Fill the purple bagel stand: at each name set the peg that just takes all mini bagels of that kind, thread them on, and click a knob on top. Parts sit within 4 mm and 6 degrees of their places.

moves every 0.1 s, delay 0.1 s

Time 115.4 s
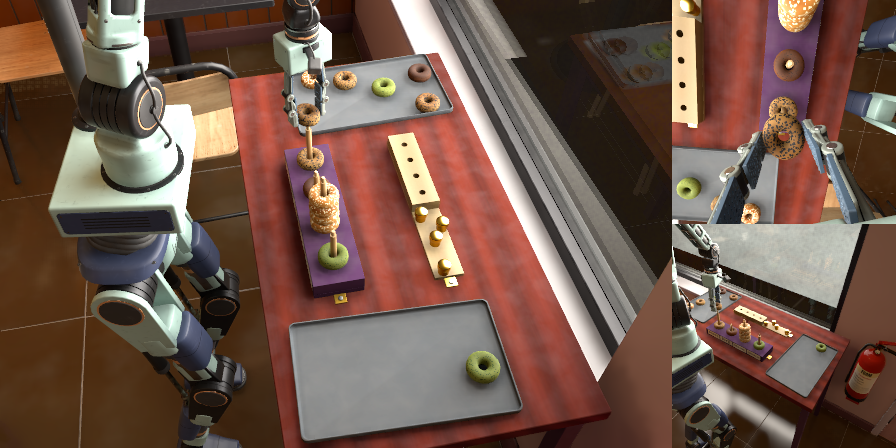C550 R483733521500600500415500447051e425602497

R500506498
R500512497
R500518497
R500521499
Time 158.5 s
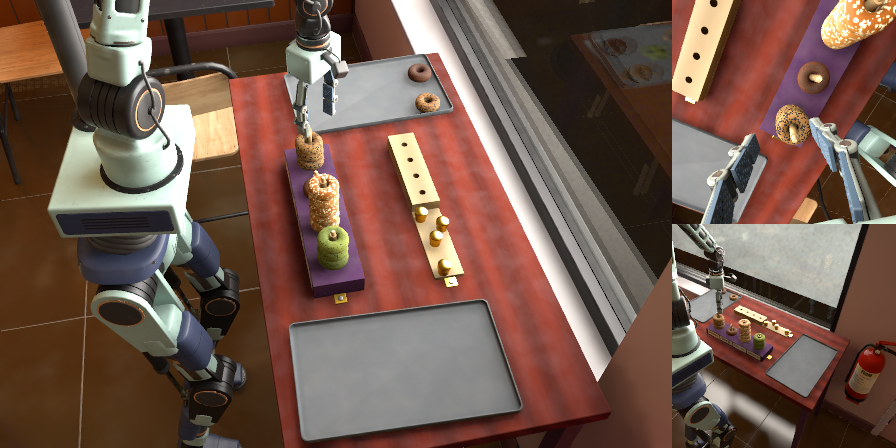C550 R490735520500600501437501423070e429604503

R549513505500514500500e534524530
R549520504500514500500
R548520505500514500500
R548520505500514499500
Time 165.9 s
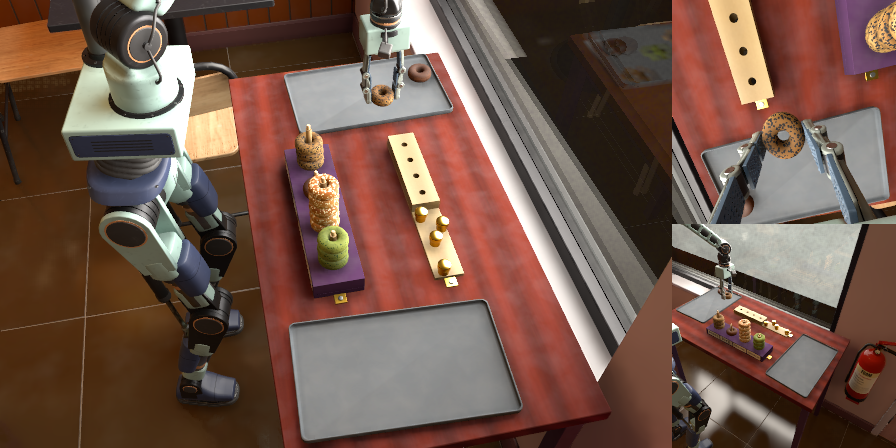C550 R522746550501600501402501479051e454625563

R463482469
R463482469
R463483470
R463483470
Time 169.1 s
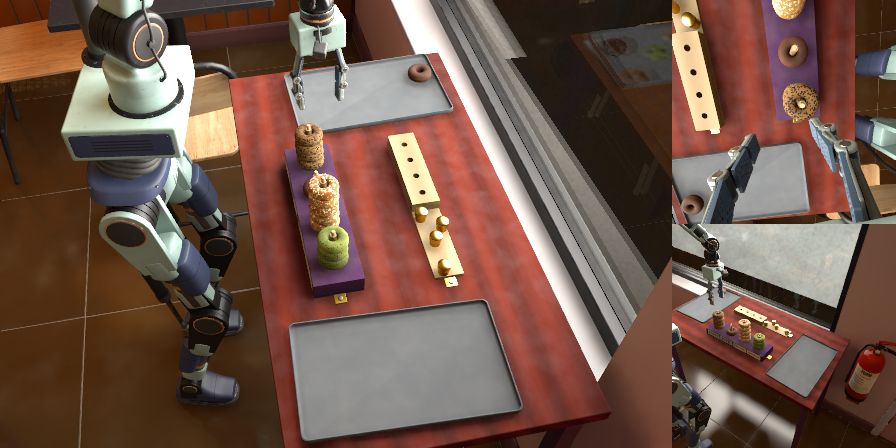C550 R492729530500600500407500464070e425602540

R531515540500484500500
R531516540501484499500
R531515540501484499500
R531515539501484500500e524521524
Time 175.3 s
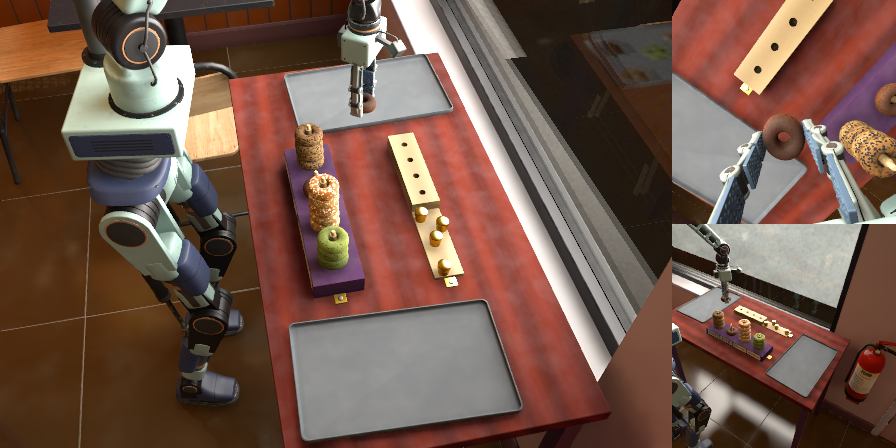C550 R511741537501600501457501410051e448614549

R473486454499506501500
R474489453499506501500
R473494453500505501500
R473500453500505501500
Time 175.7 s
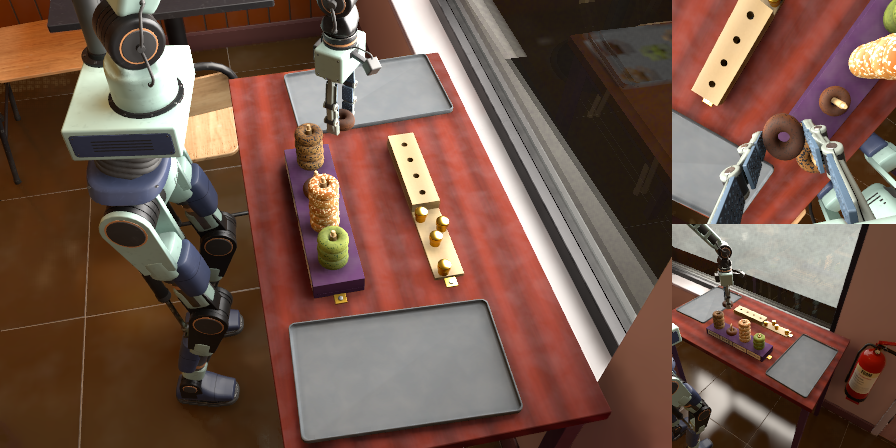C550 R499736517500600500450500414051e439606538

R475511457499505500500
R480520465499504500500
R487521477499503501500
R494517488499502501500
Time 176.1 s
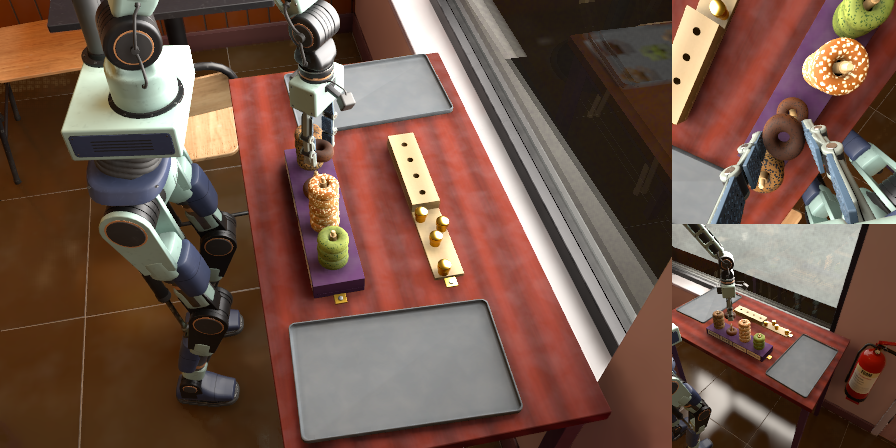C550 R489741499500600501444501417051e439605531

R497510496
hold
hold
R500507499
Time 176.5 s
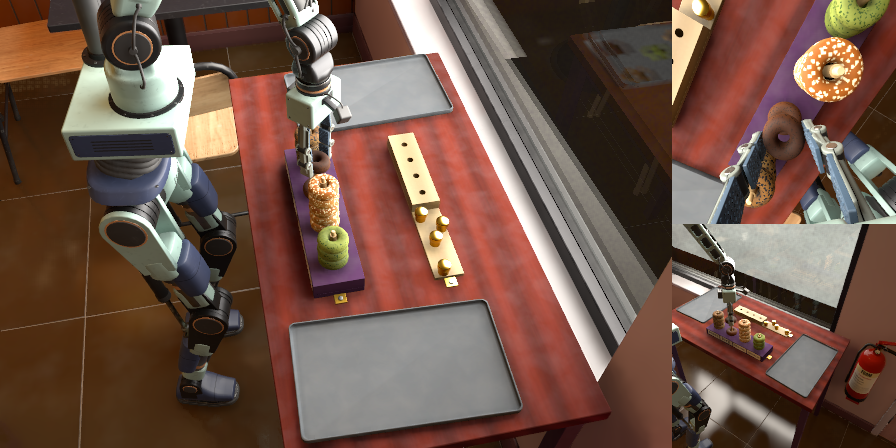C550 R488745498500600500443500418051e443607530

R500515498
R499521498
R499522499
R500520499
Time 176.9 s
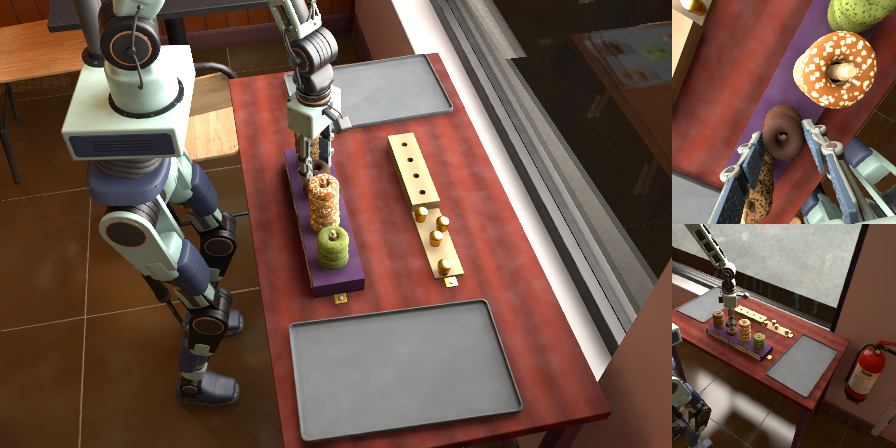C550 R488752497499600500443499418051e448610529

R500516500500500499515e513509498
R500509500
hold
hold
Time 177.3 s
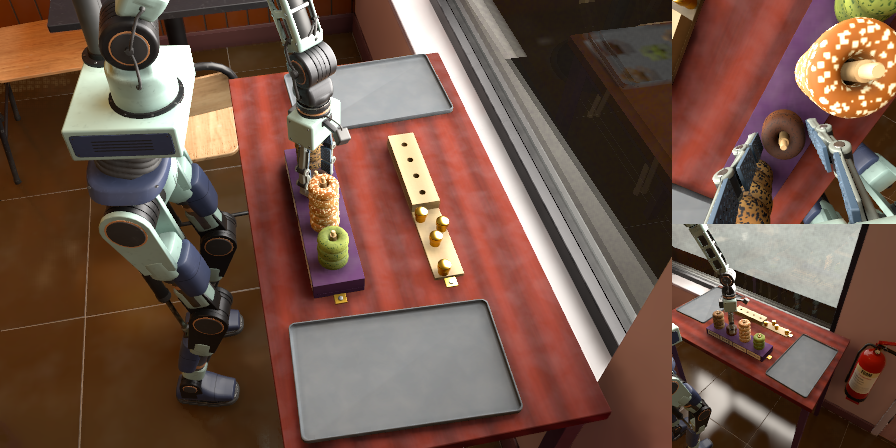C550 R488758497500600500443500418066e454613528

hold
hold
R500491500
R501481500500500500474
R502467500500501500500
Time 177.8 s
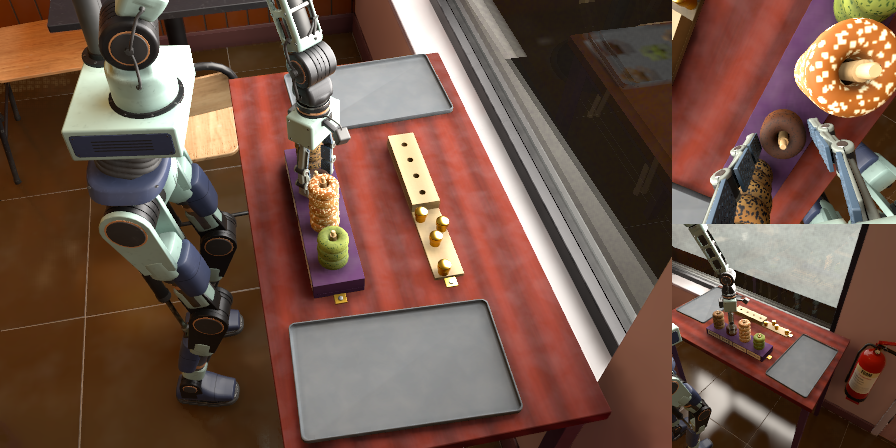C550 R488756497500600500443500418066e452612528

R503457499500503501500
R507451497500507501500
R514452494500511500500
R528471487500513500500
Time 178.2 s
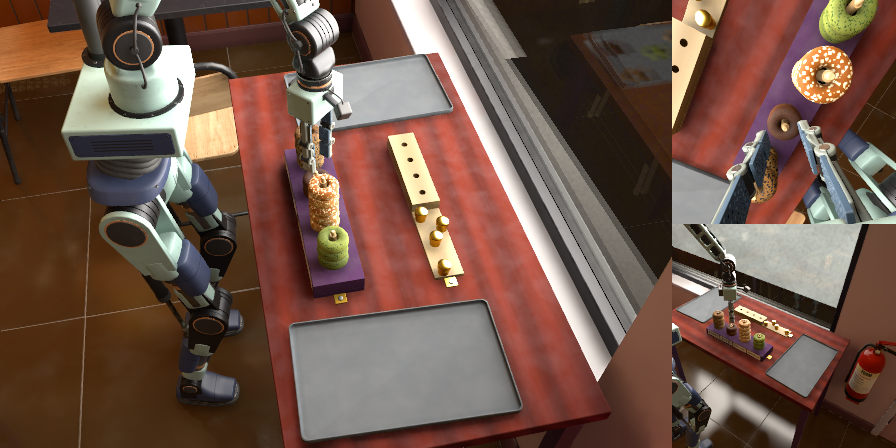C550 R489739496500600500439500421040e440605531

R543490480500514501500
R550501477500513501500
R549505478500513500500
R546513479500513499500
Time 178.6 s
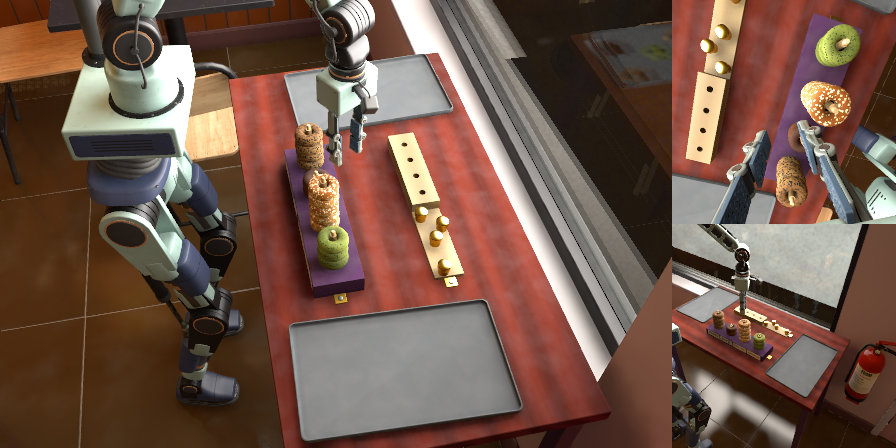C550 R506731489499600500425499434040e449610531

R546523480500513499500
R544528480500513499500
R542529480499513499500e539540491
R542530481499513498500e536542490
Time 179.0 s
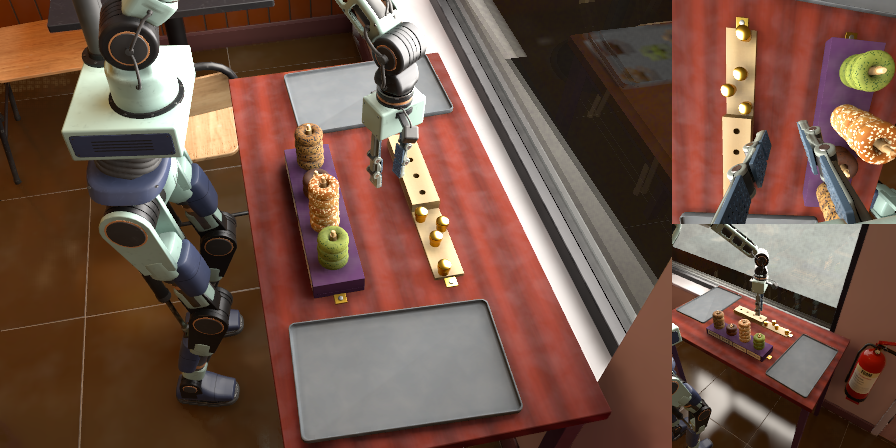C550 R525739480499600500413499450040e468625528

R542531482499513498500
R537531483500510499500
R531531486500507499500
R520527491500504498500
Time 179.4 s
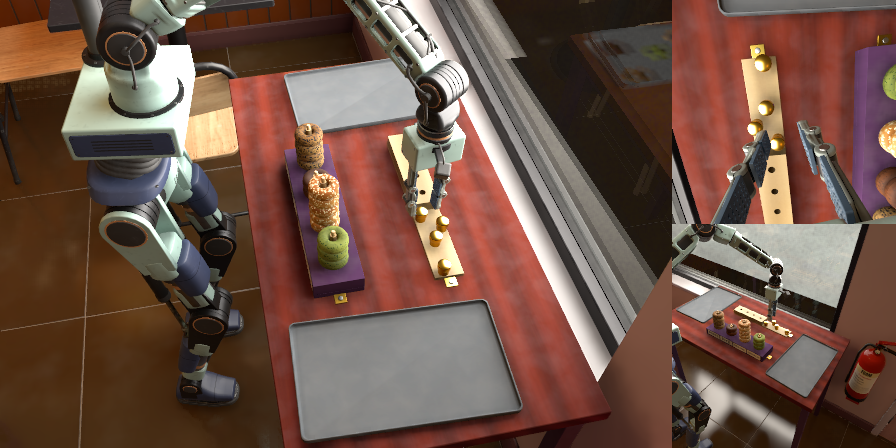C550 R542752472498600500406499467040e482644522

R510520496
R504510498
hold
hold
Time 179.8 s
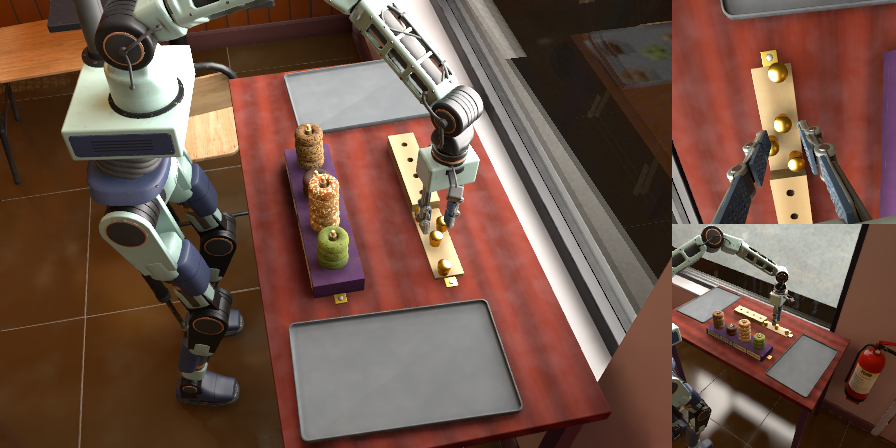C550 R548761469499600500405500470040e486653518

hold
R501508499
R501516498
R500519498
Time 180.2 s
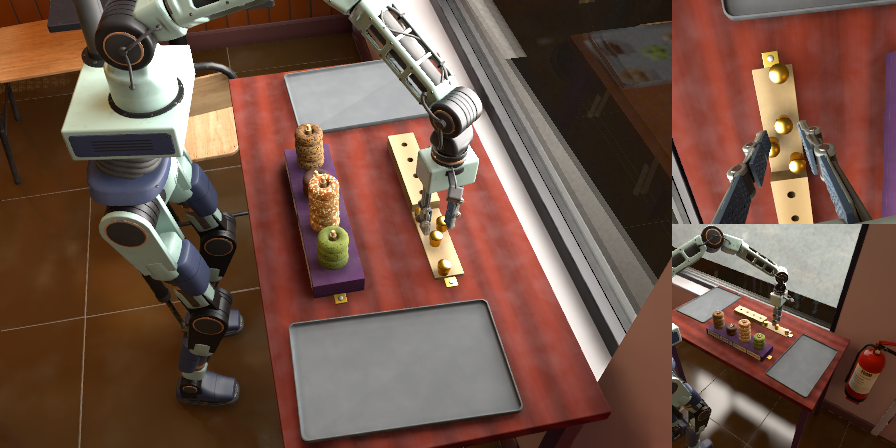C550 R548762469500600500405500470040e486653517

R500517499
R500510500
R500504500
hold
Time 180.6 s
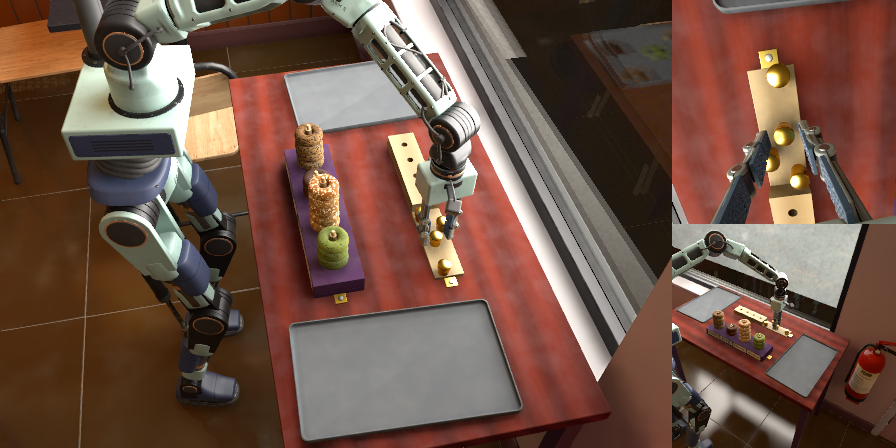C550 R548769468500600500405500470040e488657516

R500500500499500500460
hold
hold
hold
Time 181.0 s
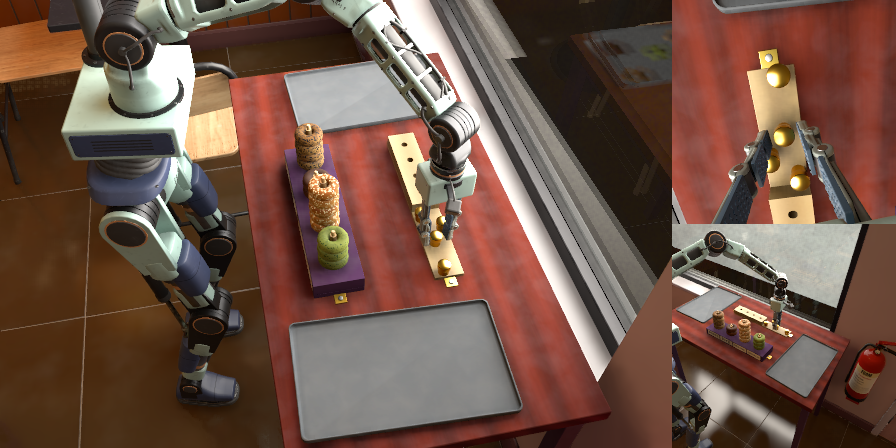C550 R548769469500600500405500470032e488657517

hold
hold
hold
hold
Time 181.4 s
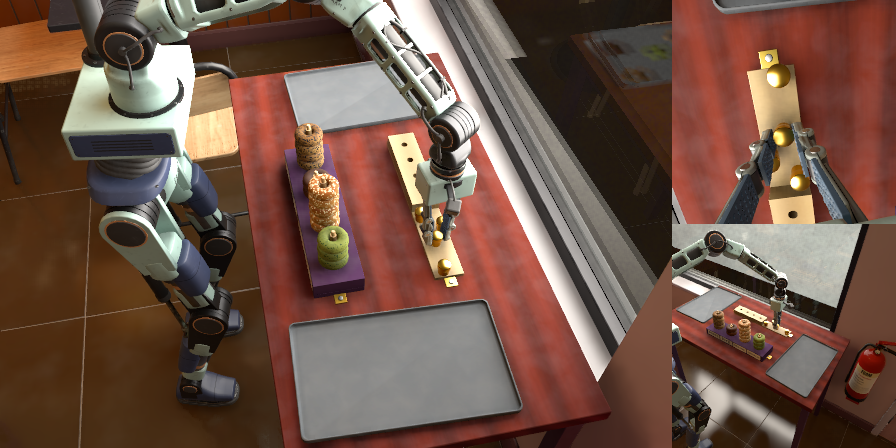C550 R548769468500600499405500470025e488657517

R500492500
R499483500
R496471499
R491464497
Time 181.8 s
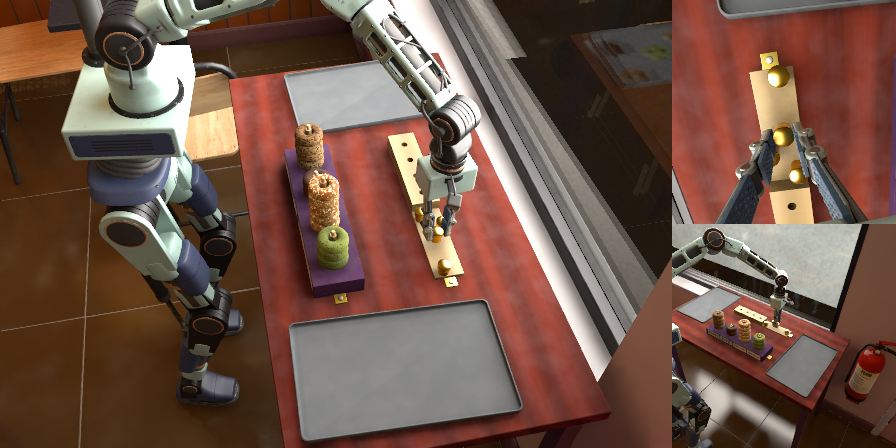C550 R548764468500600499405500470025e487655517

R478465492e487472504
R465472487e484470503
R459478485e482469500
R457480484e481471498
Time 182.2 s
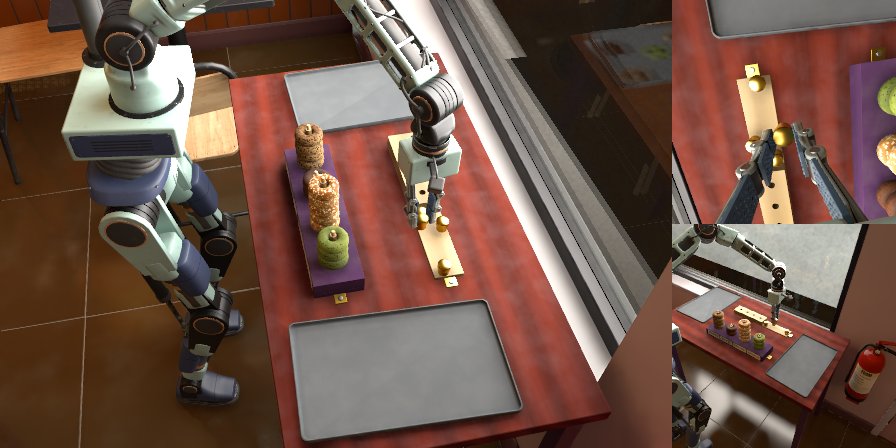C550 R537750464501600499405501470025e481642519

R456482484e480472497
R455482483e480474496
R455481483
R457482484
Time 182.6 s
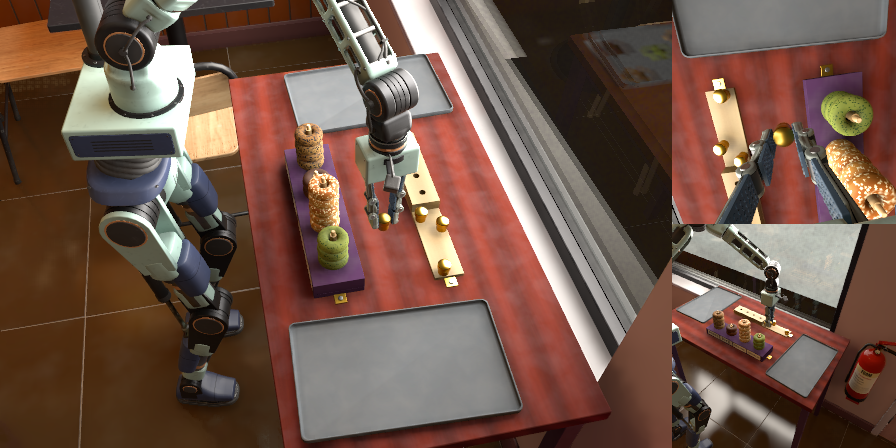C550 R517742457501600499405501470025e472629518

R460483485
R464486487
R473491490
R483495493
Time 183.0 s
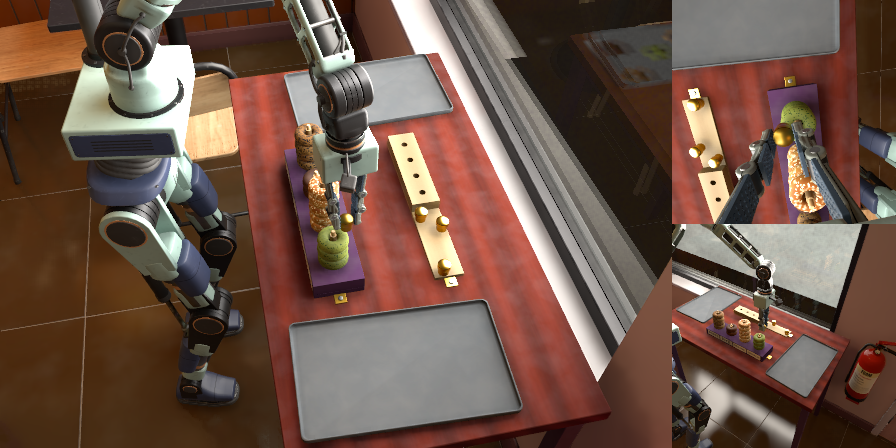C550 R500736451501600499405501470025e462620515

R492498497
hold
R500500500
hold
R500501500
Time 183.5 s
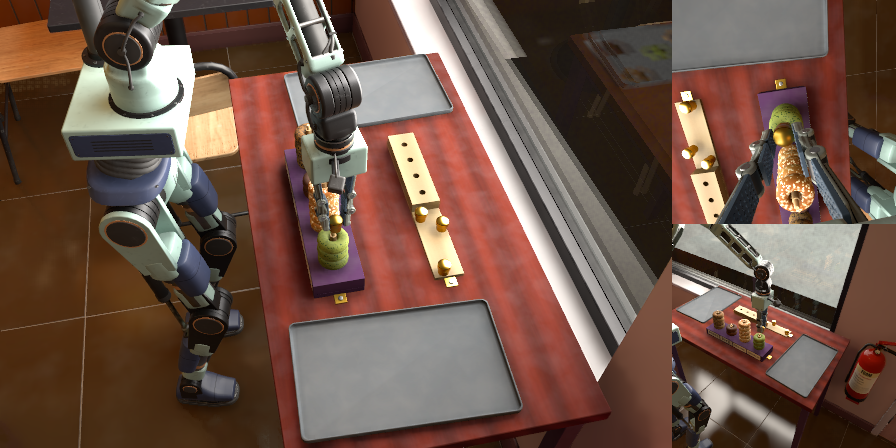C550 R497735450500600499405500470025e460618515

R499504504
R497508508
R498509507
R499509504
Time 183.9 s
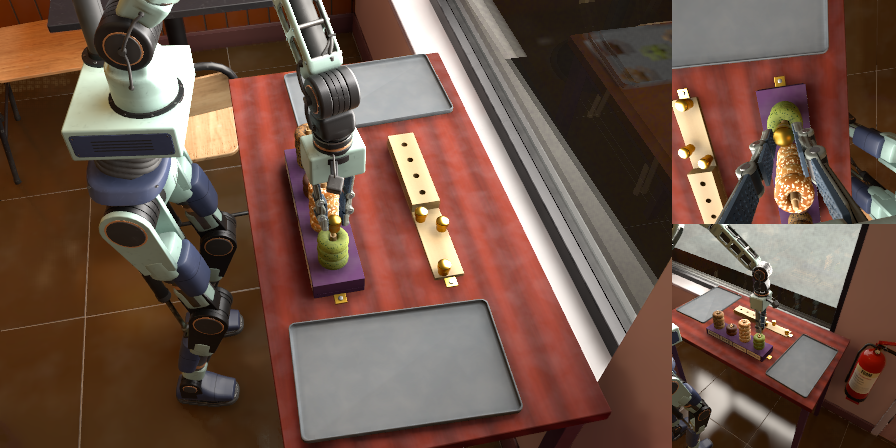C550 R496737452500600499405500470025e460618515

R499508501
R499507500
hold
R500501500
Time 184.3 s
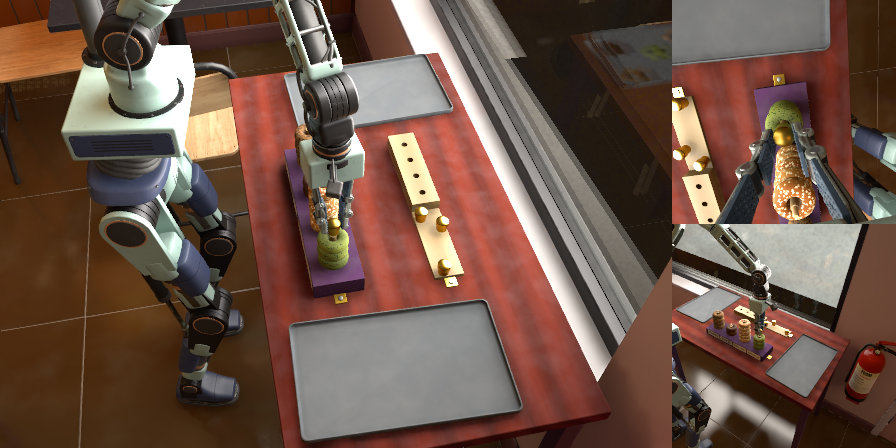C550 R496740453500600500405500470025e461619515

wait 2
R500503500
R500506500
R500508500
R500508501
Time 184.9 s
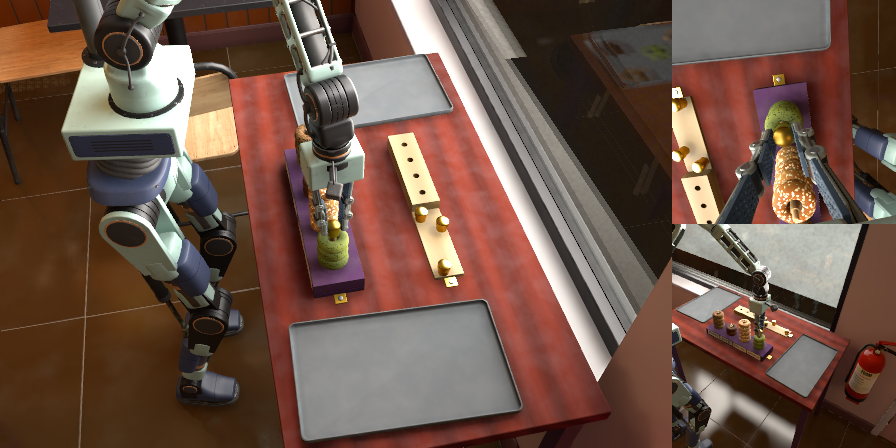C550 R496742453500600499405500470025e462620515

R500510501
R500512501
hold
R500512502
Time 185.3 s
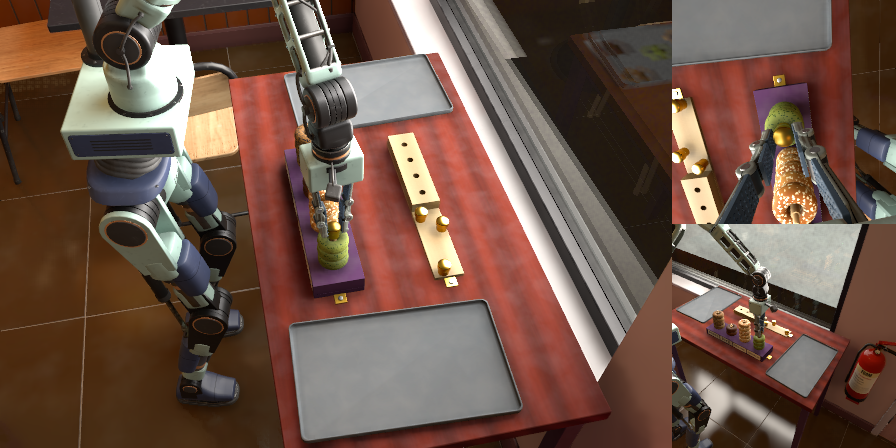C550 R496742452501600499405500470025e462620514

R499512502501500501500
hold
R499511501
R500506501
R500502501501500501515
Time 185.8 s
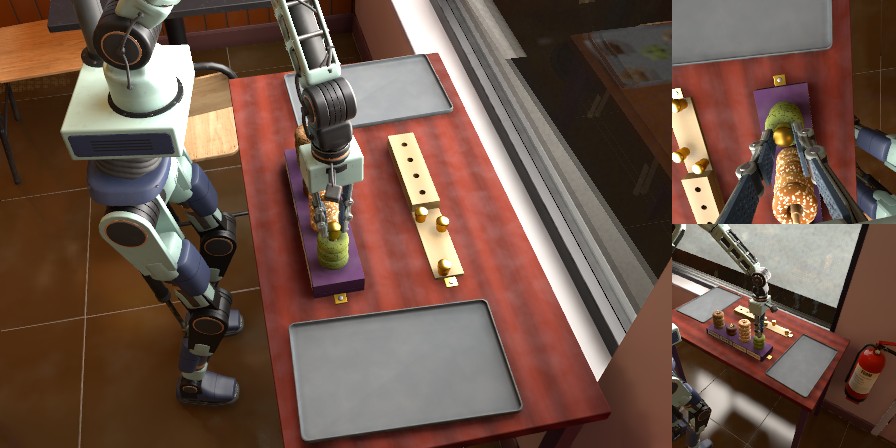C550 R496742452501600499405501470025e462620514

R500500501
hold
hold
hold
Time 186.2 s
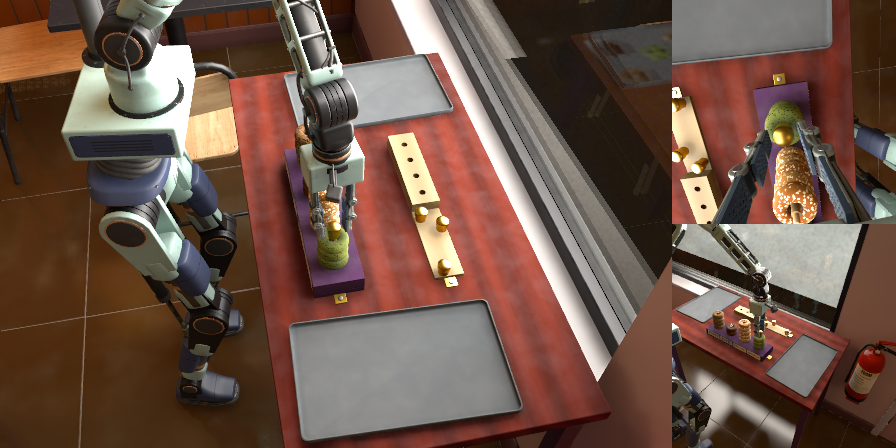C550 R496742453500600500405500470040e462620514

hold
R500493500
R500483500e495495507
R500471500
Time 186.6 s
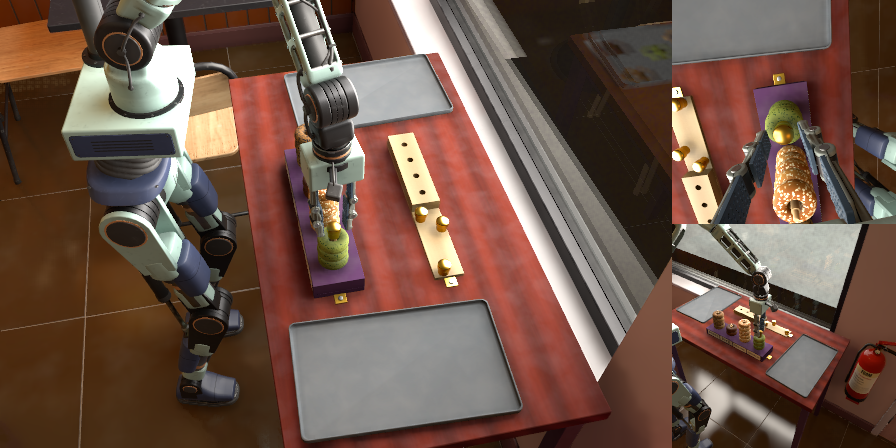C550 R496740453500600500404500470040e461619514

R504465500
R520473499
R538489499
R547506499
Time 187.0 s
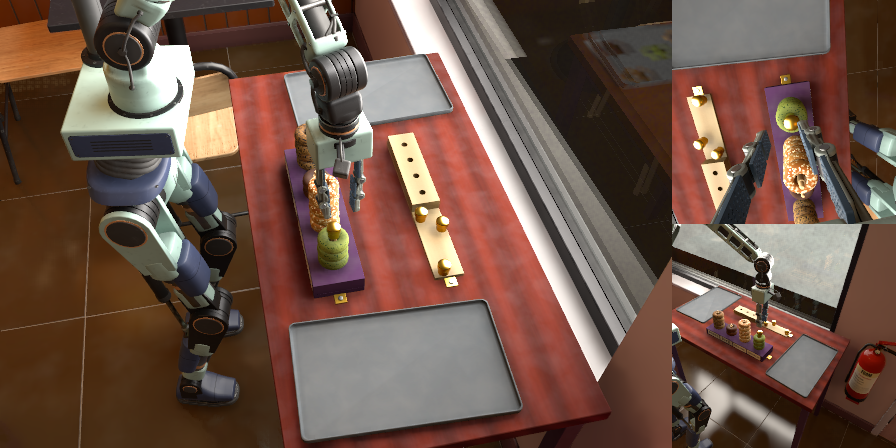C550 R502728453501600500405501470040e458616517

R547516499
R544523499
R542527499
R541529499
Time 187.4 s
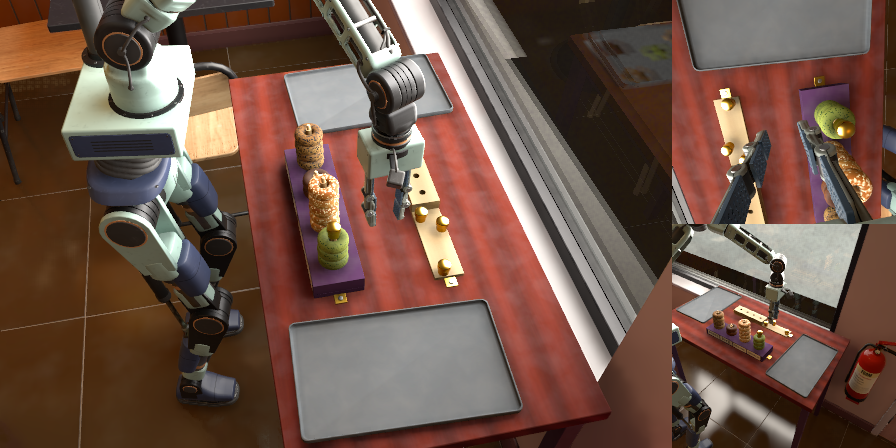C550 R522735452499600500405499470040e470628514

R542530499
R541531498
R540532499
R534531499e518540490
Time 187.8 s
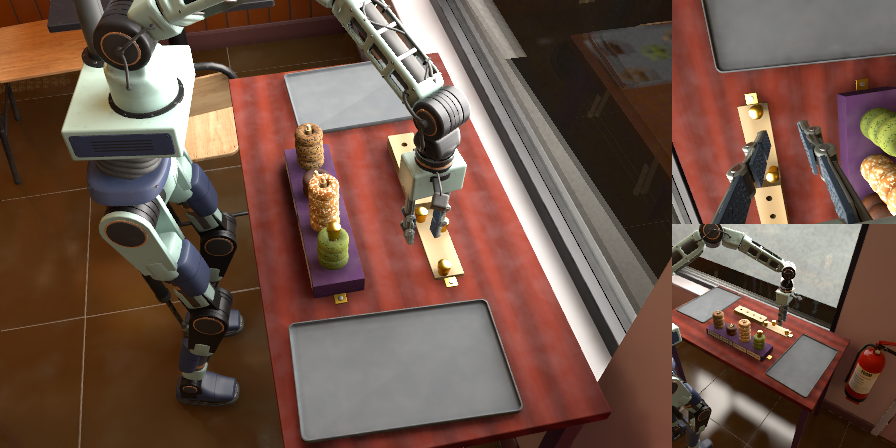C550 R540748451499600500405499470040e481644509

R528531499
R518526499
R508518499
R502508499
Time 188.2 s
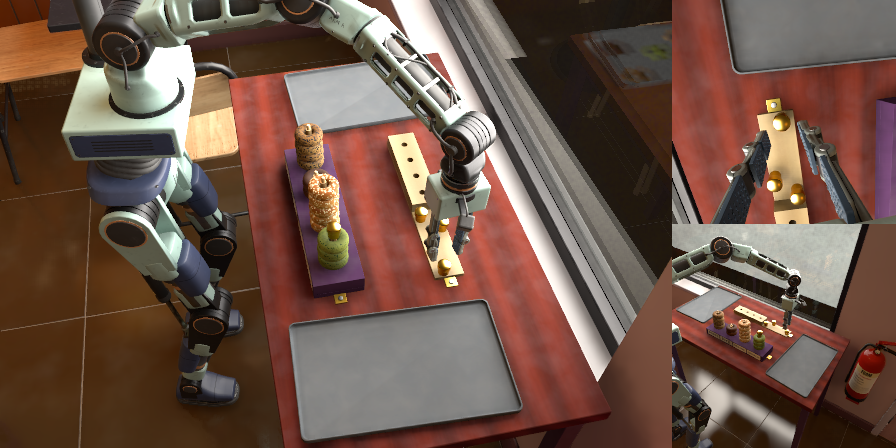C550 R550760451499600500405499470040e487660505

R501503500
hold
R500500500
R500501499
R500507498
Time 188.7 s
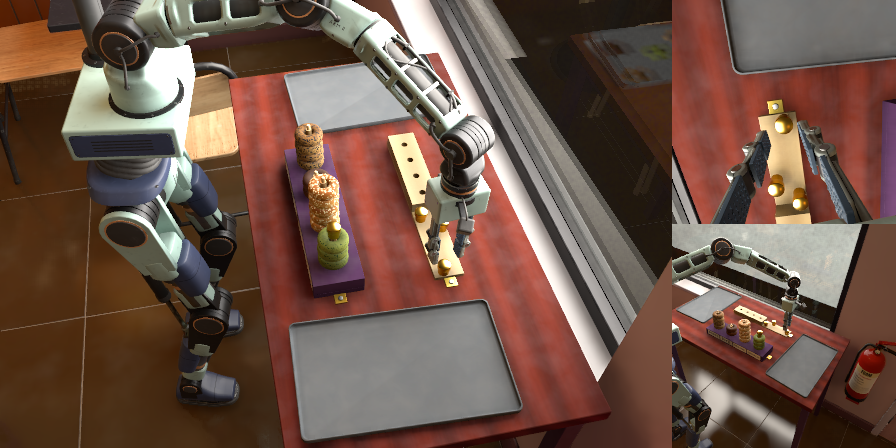C550 R550761451500600500405500470040e487661504

R500515497
R500519497
R501517499
R501510500
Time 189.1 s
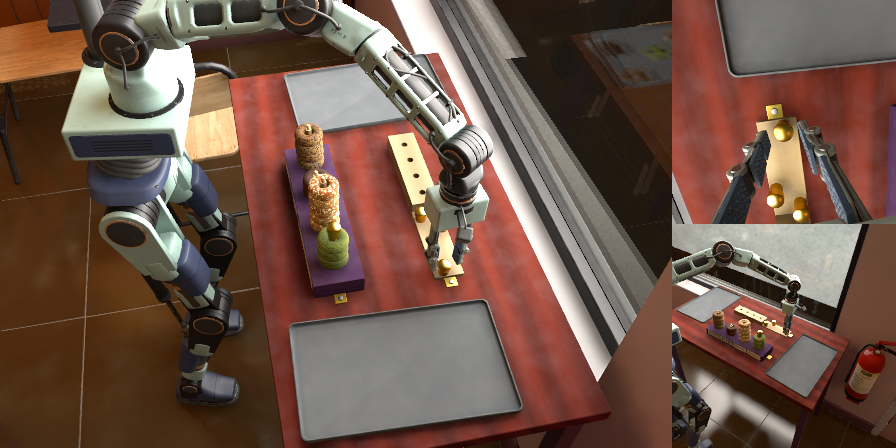C550 R550767450500600500405500470040e488665503

hold
hold
R499499500500500500460
hold
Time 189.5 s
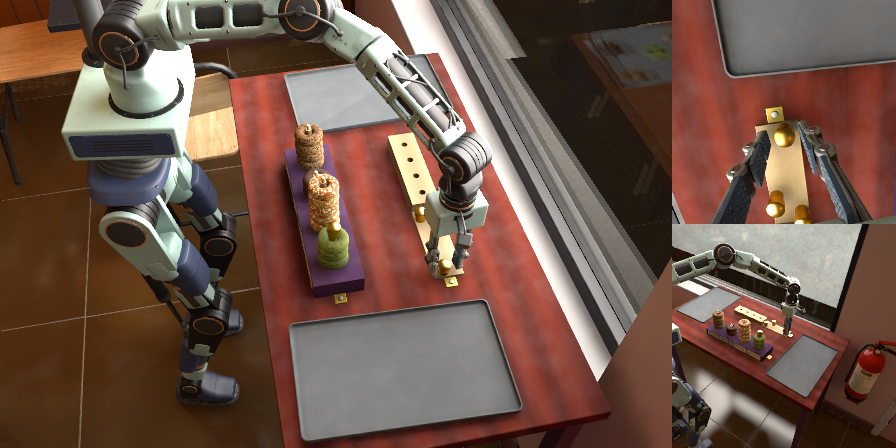C550 R550769450500600500405500470040e488666502

hold
hold
hold
hold
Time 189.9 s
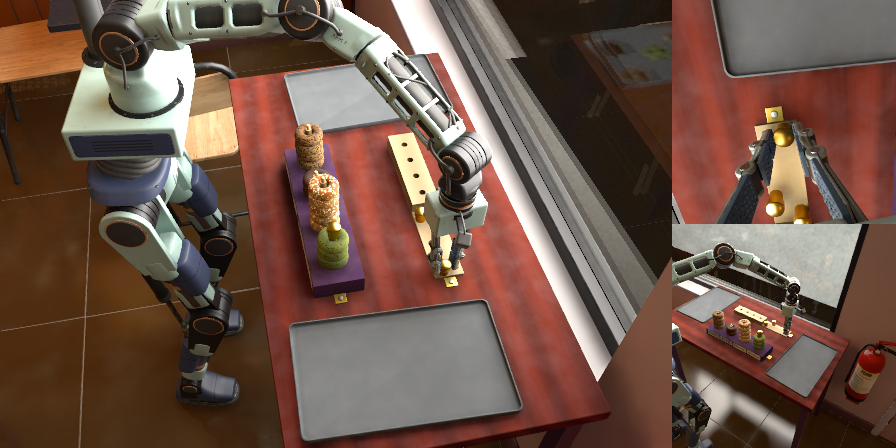C550 R550769450500600500405500470026e488666502

hold
hold
R500492500
R500483501
R497471502
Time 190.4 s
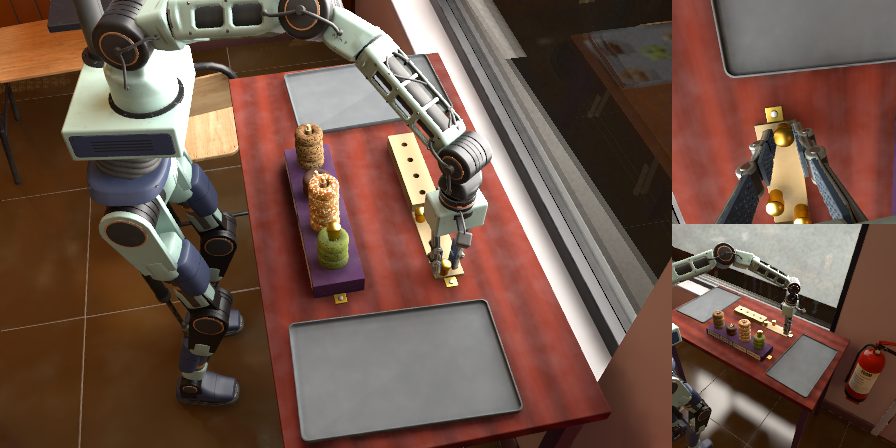C550 R550768450500600500405500470025e488665503

R491463504
R479463508
R467468512
R461472516e482457526
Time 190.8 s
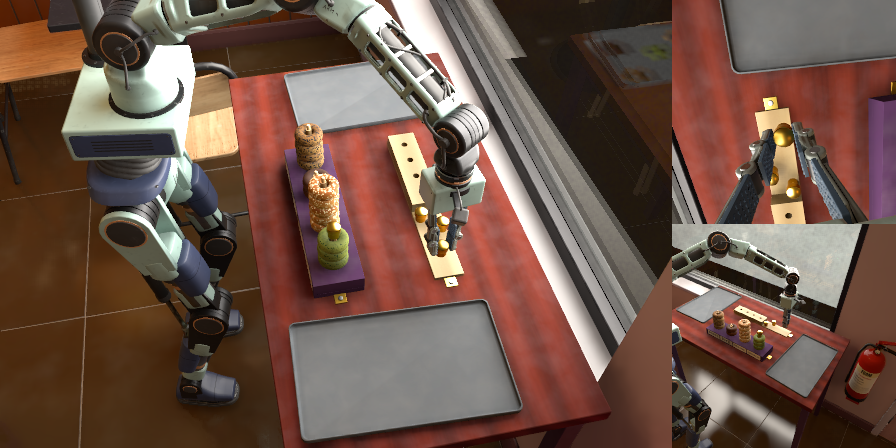C550 R546754452501600500405501470025e484652507

R458474517
R457475517
R457475516
R458476516
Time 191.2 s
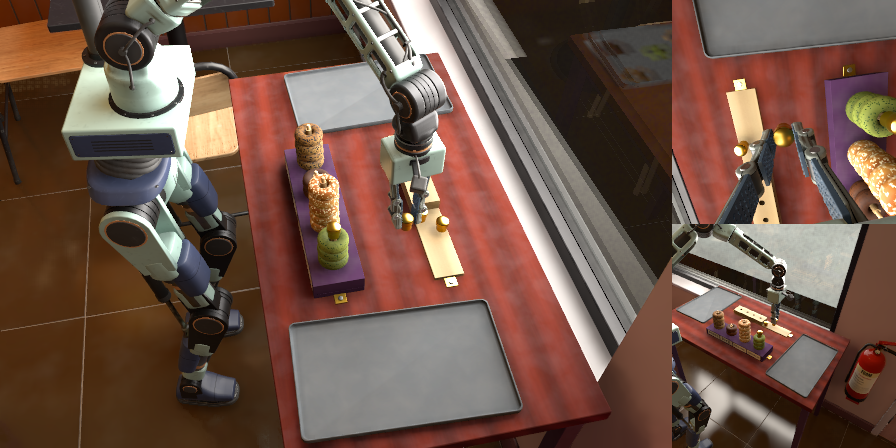C550 R528742459501600500405501470025e475633517

R458476517
R458475516
R459475516
R462478515
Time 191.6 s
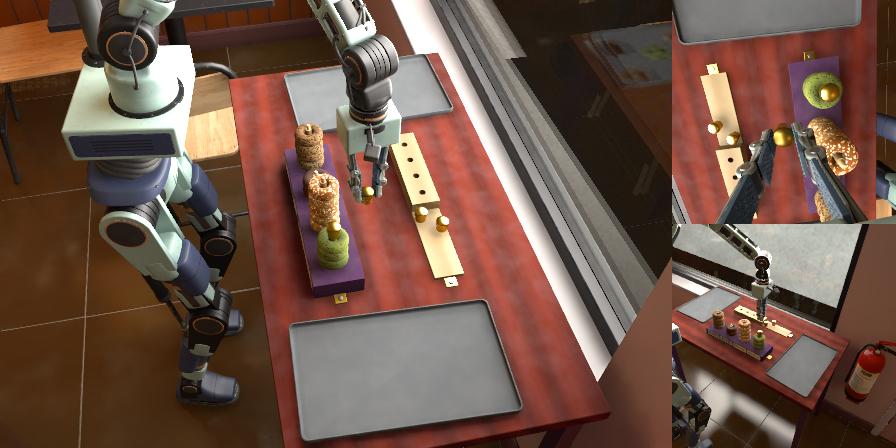C550 R510732466501600500405501470025e460617524

R465480514
R473486510e474486507
R483492506
R493498502
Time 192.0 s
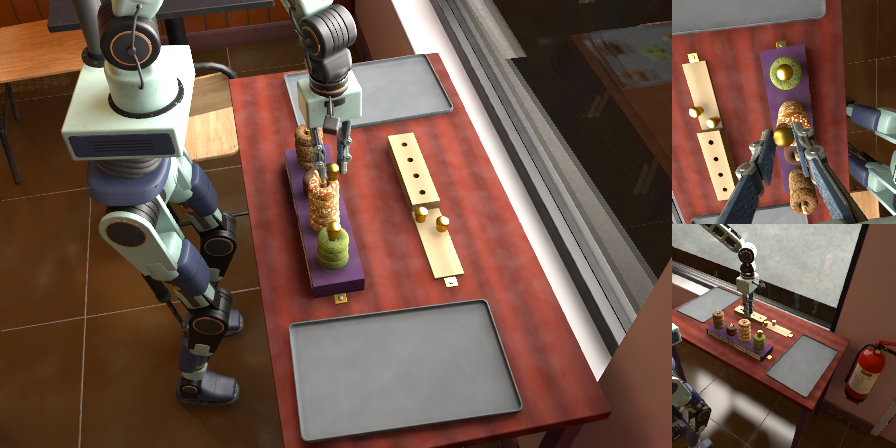C550 R495723472501600500405501470025e444608528

R498500500
hold
hold
R499503504
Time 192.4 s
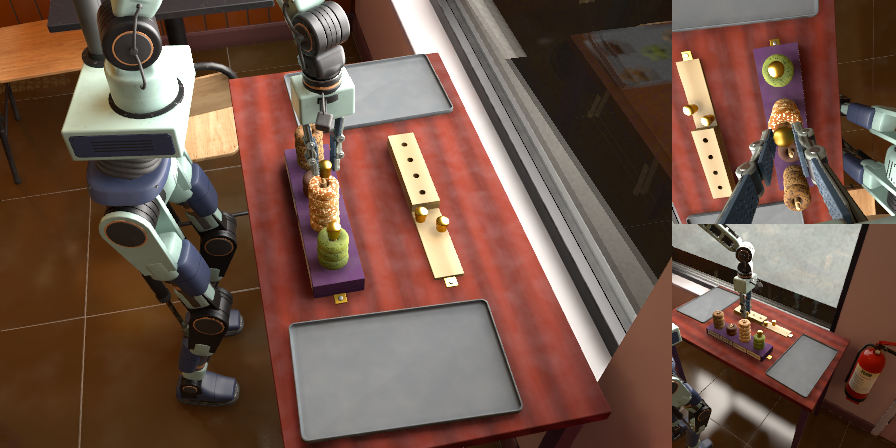C550 R493723473500600500404500470025e443607528

R498507507
R498508506
R498508503
R500508501
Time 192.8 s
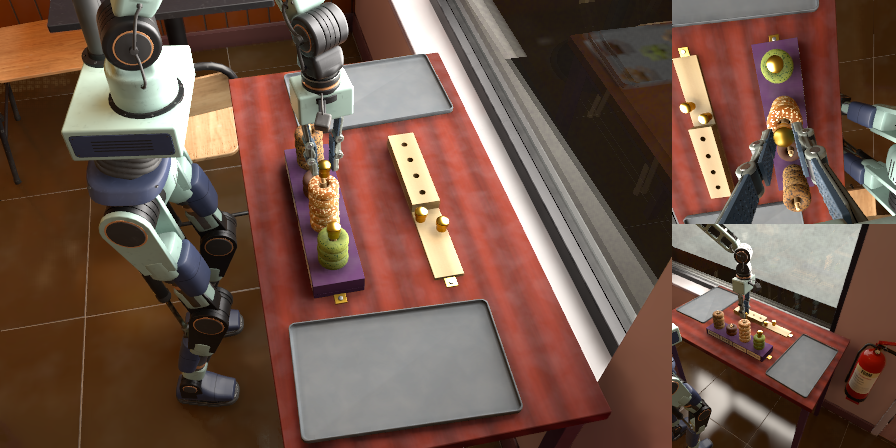C550 R492725475500600500405500470025e443607529

R500507500
R500504500
hold
hold
